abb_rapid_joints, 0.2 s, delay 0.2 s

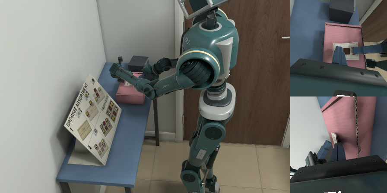R joints -7 24 -25 116 -9 -49 -57, 458 -169 89, 82 11 -57, -56 -8 -83, 0. L joints 45 -16 -29 45 47 -72 112, 520 -158 100, -3 -66 -75, -100 6 -1, 0. Torso joints 493. Base. Camera -104 1393 1273, 25 -74 -62, -96 -27 -6
T_ROB_R: MoveAbsJ [-7.3,23.9,-25.2,116.3,-9.1,-48.8,-56.8], vmax, fine, tool0;
T_ROB_R: g_MoveTo 0.4;
T_ROB_L: MoveAbsJ [44.6,-16.2,-28.9,45.0,46.8,-72.3,112.4], vmax, fine, tool0;
T_ROB_L: g_MoveTo 0.0;
Set_torso [493.3];
Set_base [0.0,0.0,0.0];

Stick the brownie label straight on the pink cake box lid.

T_ROB_R: MoveAbsJ [-7.9,23.7,-25.2,115.1,-9.7,-47.3,-56.5], vmax, fine, tool0;
T_ROB_R: g_MoveTo 4.3;
T_ROB_L: MoveAbsJ [46.6,-18.3,-28.8,34.5,48.8,-66.2,106.5], vmax, fine, tool0;
Set_torso [494.2];
Set_base [-0.1,0.0,0.0];
